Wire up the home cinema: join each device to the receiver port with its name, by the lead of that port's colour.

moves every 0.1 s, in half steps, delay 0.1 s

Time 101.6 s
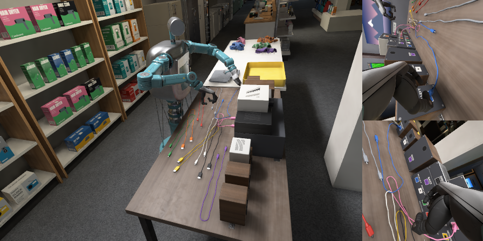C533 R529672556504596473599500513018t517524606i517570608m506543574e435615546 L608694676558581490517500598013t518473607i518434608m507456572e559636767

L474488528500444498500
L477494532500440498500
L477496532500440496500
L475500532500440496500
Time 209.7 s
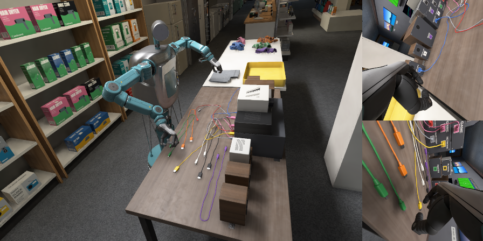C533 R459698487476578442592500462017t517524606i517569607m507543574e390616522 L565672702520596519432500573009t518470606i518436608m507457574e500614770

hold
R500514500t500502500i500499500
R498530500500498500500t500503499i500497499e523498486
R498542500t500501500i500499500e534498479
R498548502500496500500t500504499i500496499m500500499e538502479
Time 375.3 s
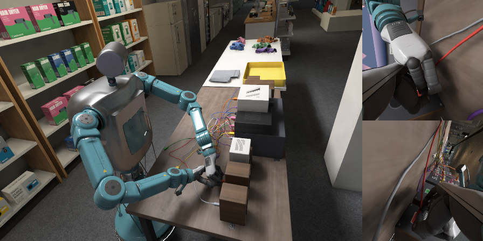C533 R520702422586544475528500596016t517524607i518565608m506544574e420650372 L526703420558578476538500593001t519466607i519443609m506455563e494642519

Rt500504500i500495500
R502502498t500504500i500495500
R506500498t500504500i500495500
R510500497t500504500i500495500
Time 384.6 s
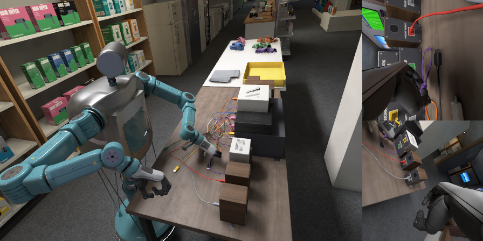C533 R462656367503596472599501513009t517530606i518564608m507544575e367613357 L528705472551578537441500581001t518466606i518443608m507456570e492655546

L496460494500520500500t501487493i503513492m500500497
L498438500500512502500m500500497
L498418506500518500500m500500497
L499408514500528500500e520442549
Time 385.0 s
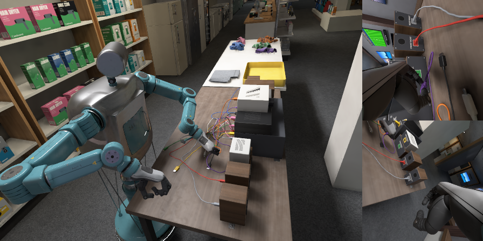C533 R462656367503596472599501513009t517530606i518564608m507544575e367613357 L527697471556578528456500590001t518466607i518443608m507456566e494649551

L498404524500536500500t501486492i503514491m500499498e517428567
L497406532500542502500t502483489i504517488m500499498
L497408536500546502500t502480487i504519486
L497410540500546500500t503478485i505521484
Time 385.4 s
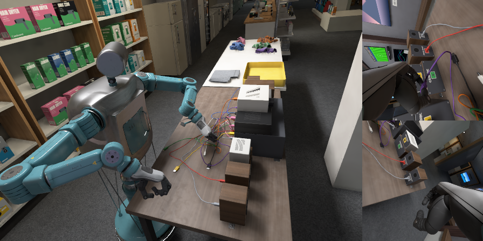C533 R462656367503596472599501513009t517530606i518564608m507544575e367613357 L526677475562578513480500598001t518466606i519443608m507455564e497636564

L498412544500546500500t503475482i506523481
L496414546500546502500t503473480i506525478
L496416550500540502500
L496424552500534500500
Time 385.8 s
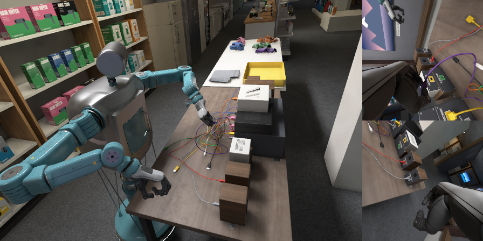C533 R462656367503596472599501513009t517530606i518564608m507544575e367613357 L525658483562578491514499599001t518465607i518443608m507455563e493621582

L498440544498526500500
L499458534498516502500
L499478518t503475481i506524480
L500494506t502478484i505522483m500499499
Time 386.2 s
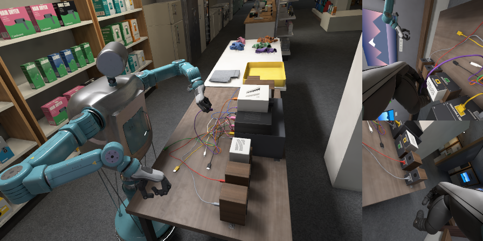C533 R462656367503596472599501513009t517530606i518564608m507544575e367613357 L524645492560577478533500594001t518465607i519443608m507455563e486614592

Lt502482488i504519487m500499498
Lt501486491i503515490m500499498
Lt501488492i503513491m500500499
Lm500500501
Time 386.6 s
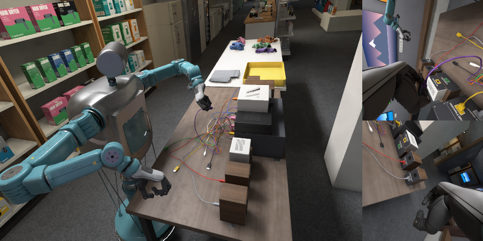C533 R462656367503596472599501513009t517530606i518564608m507544575e367613357 L524644493559578478534500594002t518465607i519443609m507454561e485614592

hold
L502502500
hold
hold
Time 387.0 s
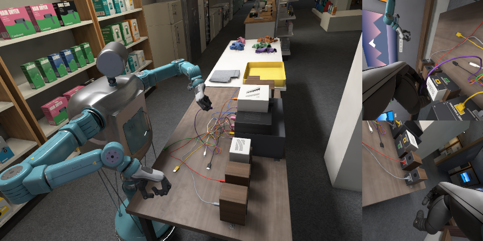C533 R462656367503596472599501513009t517530606i518564608m507544575e367613357 L524644493559578479534500594002t518466606i518443608m507454562e485614592

hold
B500502500
B500508500
L500500502 B500516500
B500524500
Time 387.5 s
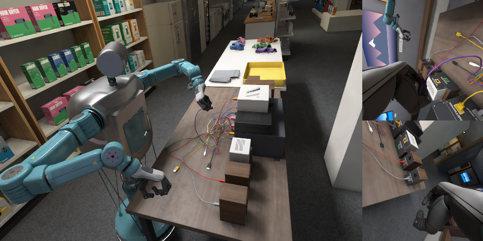C533 R462656368503596473599501513009t517530606i518564608m507544575e368613358 L524644494559578479534500594002t518466606i518443608m507454562e486614594

B499533500
B499540500
B500547500
B500553500
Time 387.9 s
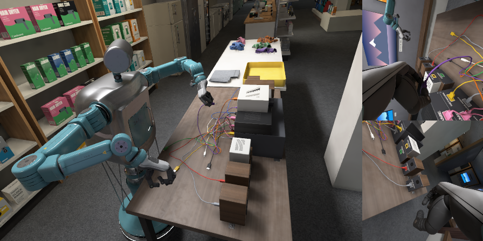C533 R467656381503596473599501513009t517530606i518564608m507544575e372613371 L529644507559578479534500594002t518466606i518443608m507454562e490614607

B499558500
B499561500
B499565501
B499567501
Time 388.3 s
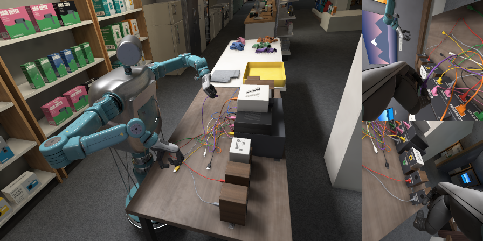C533 R475656405503596472599501513009t517530606i518564608m507544575e380613395 L537644531559578479534500594002t518466606i518443608m507454562e499614630

B499569500
B499569500
B499568500
B500566500
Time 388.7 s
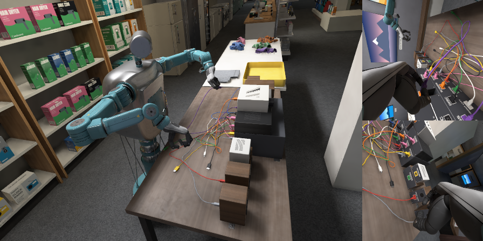C533 R485656434503596472599501513009t517530606i518564608m507544575e391613423 L547644560559578479534500594002t518466606i518443608m507454562e508614659

B500564500
B499560500
B499555500
B499549500
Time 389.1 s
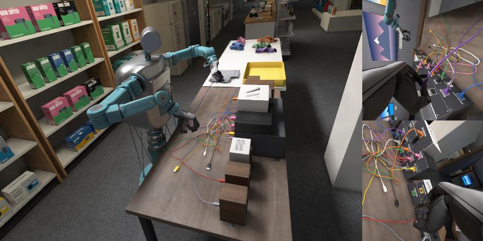C533 R495656461503596472599501513009t517530606i518564608m507544575e400613450 L557644587559578479534501594002t518466606i518443608m507454562e518614686

B500543500
B500536500
B500529500
B499521501
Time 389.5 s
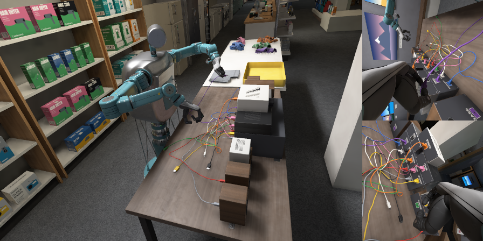C533 R501656480503596472599501513009t517530606i518564608m507544575e406613469 L563644606559578478534501594002t518466606i518443608m507454562e524614705

B500512500
hold
hold
hold
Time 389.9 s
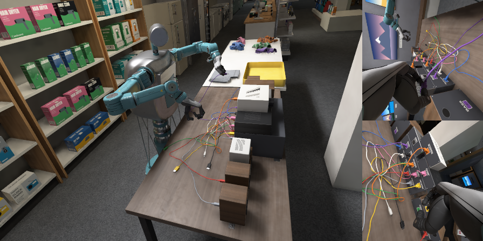C533 R503656486503596472599501513009t517530606i518564608m507544575e408613475 L565644611559578478534501594002t518466606i518443608m507454562e526614711

hold
hold
hold
hold
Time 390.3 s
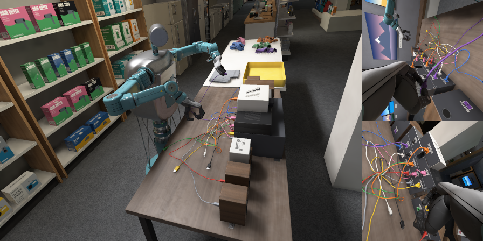C533 R503656485503596472599501513009t517530606i518564608m507544575e408613474 L565644611559578479534500594002t518466606i518443608m507454562e526614710

L506520498
L514546497
L520568494
L524582494
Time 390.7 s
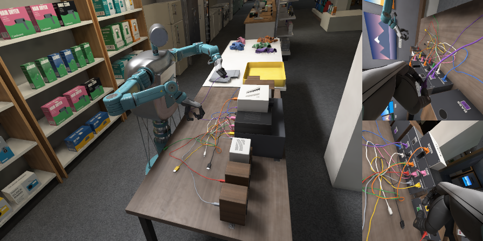C533 R503656485503596472599501513009t517530606i518564608m507544575e408613475 L567650610559578479534500594002t518466606i518443608m507454562e526616710

L526590494
L528592494
L527592492t500486492i503515490m500501501
L525592492500498500500e510530479
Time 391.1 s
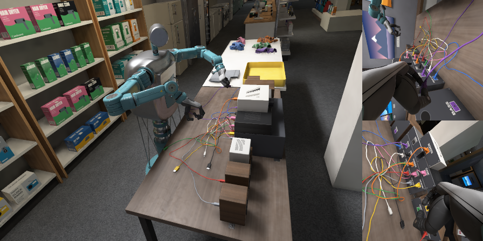C533 R503656485503596472599501513009t517530606i518564608m507544575e408613475 L573670609559578479534500594002t518466606i518443608m507454562e528623707

L526588494t501483490i504517488
L526582494t502481488i503519485
L520568494t503478486i505521483
L514548497
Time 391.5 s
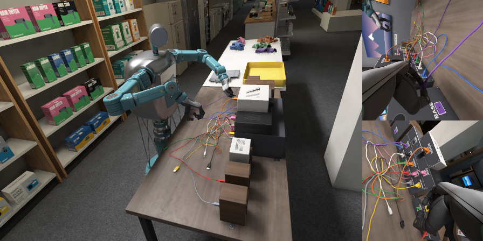C533 R503656485503596472599501513009t517530606i518564608m507544575e408613475 L578688607559578479533500594001t517465606i519443608m507455563e530630702

L508526499t503481488i504519485m500500499
Lt502485491i504516489m500499498
Lt502488493i503513491m500499499
hold
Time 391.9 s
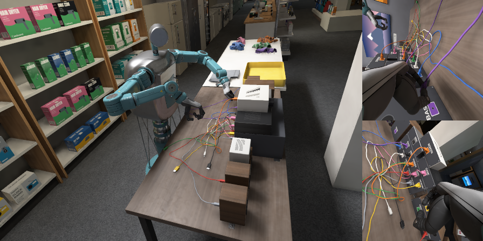C533 R503656485503596472599501513009t517530606i518564608m507544575e408613475 L579693607559578479533500594002t517465606i518443608m507455562e531633700

Lm500500501
hold
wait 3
L498498498
hold
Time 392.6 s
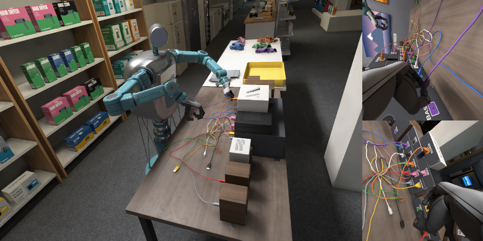C533 R503656485503596472599501513009t517530606i518564608m507544575e408613475 L579693607559578479533500594002t517466606i518443608m507454562e531633700

hold
hold
L512508503500502502500
L523516506
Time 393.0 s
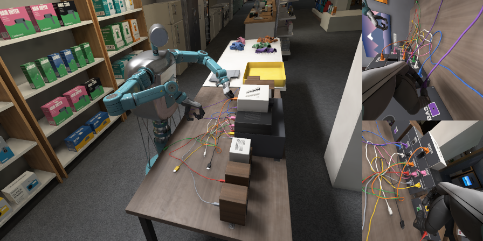C533 R503656485503596472599501513009t517530606i518564608m507544575e408613475 L579693607559578479533500594002t517466606i518443608m507454562e531633700

L531522508502504502500
L531524510502506504500
L529526508500506504500
L522528504500506502500
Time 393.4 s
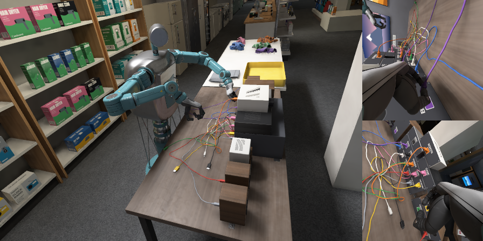C533 R503656485503596472599501513009t517530606i518564608m507544575e408613475 L586698609556580478536500593002t517466606i518443608m507454562e532635697

L518526499502504502500
L516520497
L514512495502500502500
L512504495
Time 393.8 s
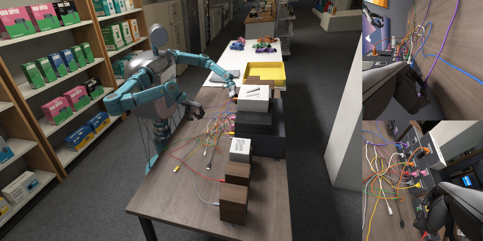C533 R503656485503596472599501513009t517530606i518564608m507544575e408613475 L589703609554581477538500592002t517466606i518443608m507454562e532639693

L512500497
L510500497
L510500495
L510500495
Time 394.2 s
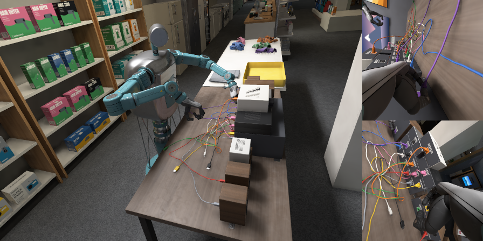C533 R503656485503596472599501513009t517530606i518564608m507544575e408613475 L592703608554581478538500592002t517466606i518443608m507454562e533640691

hold
Lt501485491i504516489
Lt501482489i504518487
L504500500t502479487i505520484
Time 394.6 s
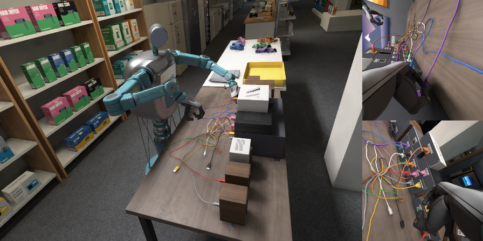C533 R503656485503596472599501513009t517530606i518564608m507544575e408613475 L592703608554581478538500592002t518466606i518443608m507454562e533640690

Lt502477485i505522482
Lt503474482i506524479
Lt503473481i506525478
L506500498
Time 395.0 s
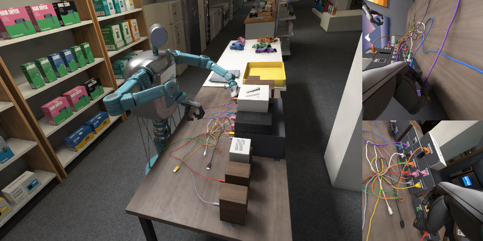C533 R503656485503596472599501513009t517530606i518564608m507544575e408613475 L592703608554581478538500592002t518466606i519443608m507454562e533640690

L508500497
L510500495
L512500495
L512500495
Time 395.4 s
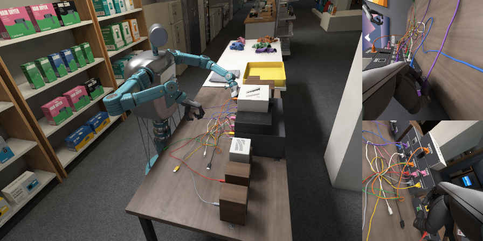C533 R503656485503596472599501513009t517530606i518564608m507544575e408613475 L593703607554581478538500592002t519465606i519443608m507454562e534640689

L510500495
L512500495
L516502495
L518502495
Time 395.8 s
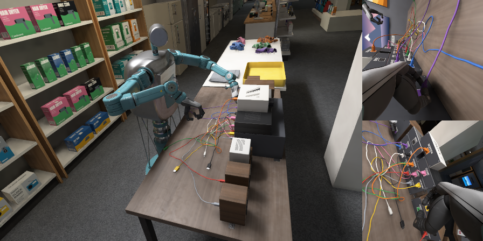C533 R502656485503596472599500513009t517530606i518564608m507544575e408613475 L594703607554581478538500592002t519465606i519443608m507454562e534641688

L516500495
L516500495
L516500495
hold
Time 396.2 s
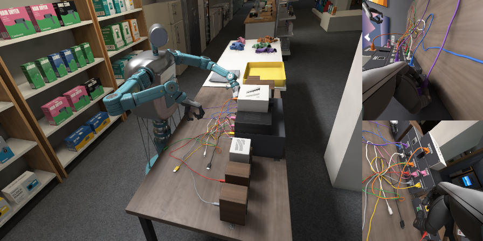C533 R503656485503596472599501513009t517530606i518564608m507544575e408613475 L595704606554581478539500592002t520466607i519443607m507454562e534641687

hold
hold
hold
R511494517498498500500t500497500i500503500 L508498497
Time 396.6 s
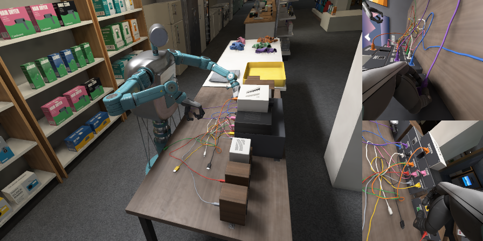C533 R503656485503596472599501513009t517530606i518564608m507544575e408613475 L596704606554581477538500592002t520466607i519443607m507454562e534641686

R523488536496494500500t500491502i499509500 L508496497
R534482553494492498500t497487501i498514500
R539478565492490499500t498487502i498513502
R547472578490486499500
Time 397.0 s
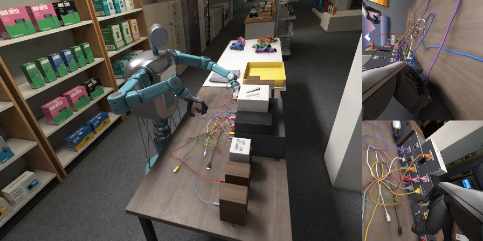C533 R508653494505595469599500517024t516520608i516574608m507544575e415611473 L596703606554581478538500592002t520466607i519444607m507454562e535641686

R551470586490482497500
R555472590488480497500e605464503 Lt500473479i506525479
R556478592486478495500e607460513
R556486594486478495500e608464523
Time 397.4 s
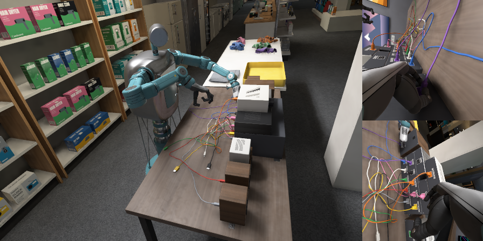C533 R519646512511592462595501530033t515514609i515580610m507544575e435605473 L596703606554581478538500592002t520466607i519443607m507454562e535641686

R554492594485476493500e607474531
R556496594483474491500e603478538
R556500594483474491500e600480546
R556502594483474491500
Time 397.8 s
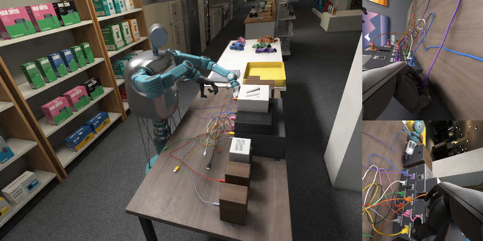C533 R531644532524586454588501547033t515514609i515580610m507544575e458599479 L596703606554581478538500592002t520465607i519443608m507454562e535641686

R556502594485472489500
R556502594485472487500
R554502592485472487500e571498562
R554502594487472487500e564494565
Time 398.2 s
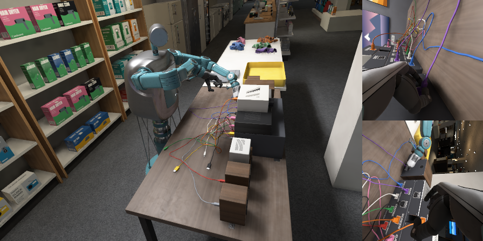C533 R543644553539577450578501563033t515514609i515580610m507544575e477597492 L596703606554581478538500592002t520465607i519443608m507454562e535641686

R556502594487472487500
R556500594487472485500
R554504592489472485500
R552516590491474485500e541518563
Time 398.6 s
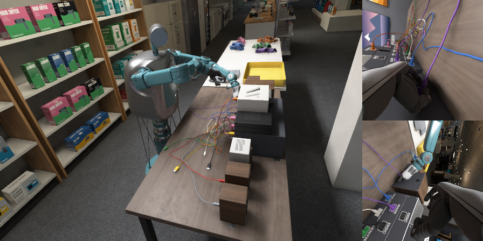C533 R555644573557567453563501577033t515514609i515580610m507544575e490596507 L596703606554581478538500592002t520465607i519443608m507454562e535641686

R549534584491474485500e537528561
R541560565491474485500e530548548
R530586546493476485500e520566528
R521602532495478484500e514576519
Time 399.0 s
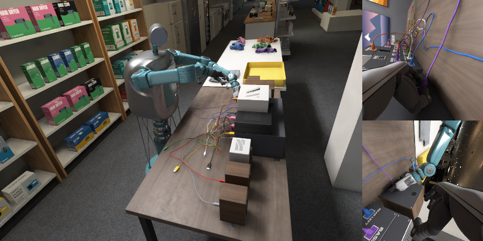C533 R565653590572557460548501588033t515514609i515580610m507544575e498603520 L596703606554581478538500592002t520465607i519443608m507454562e534641686

R516606527495478486500
R516608525495480488500
R516604523495484488500 Lt499474479
R512596521497486490500e496576522
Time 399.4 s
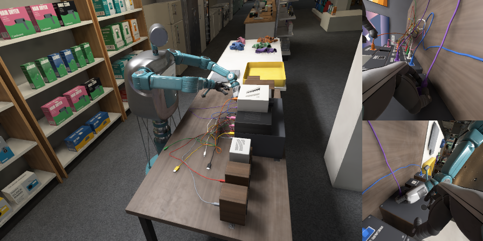C533 R569675597582548469535501594033t515514609i515580610m507544575e500620525 L596703606554581478538500592002t520465607i519443608m507454562e534641686

R511582517499490492500e494562523
R509564515500494496500
R507548511
R504528506
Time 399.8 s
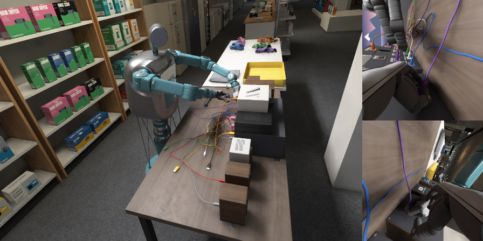C533 R571691601586544474529500596033t515514609i515580610m507544575e499634530 L596703606554581478538500592001t520465607i519443608m507454562e535641686

hold
hold
hold
R512502519t501505498i501495498e499512518
R523506538e497528538 L508496499
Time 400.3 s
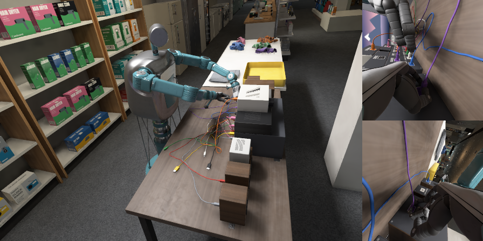C533 R571693602586544474529500596033t515514609i515580610m507544575e499637531 L596703606554581478538500592001t520465607i519443608m507454562e535641686

R534512543t501504498e494540549
R541518535t500502499i500496499e488544549
R544526519t501504500i501495500e486542547
R543528505i501495500e485536541
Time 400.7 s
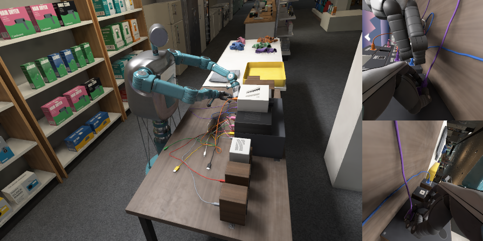C533 R578695610586544474529500596025t516519607i516574608m507544575e497644541 L596703606554581478539500592001t520465607i519443608m507454562e534641686

R538526495i501495500e486530531
R531522489t500502500i500495500e488526525 Lt498474478
R523516490i500495500e490518519
R517512493t500503499i500495500e493512515
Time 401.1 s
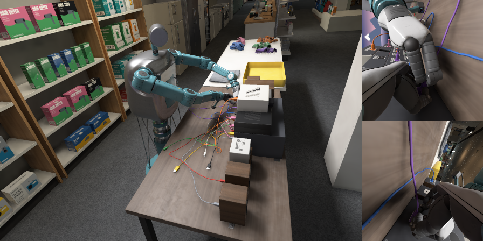C533 R586701609586544474529500596018t517523607i517568608m507544575e494651548 L596703606553581478539500592001t520465607i519443608m507454562e535641686

Rt501504499i501495500e497506508
Rt501504500i501495500
Rt501504500i501495500
R502502498t500504500i500495500
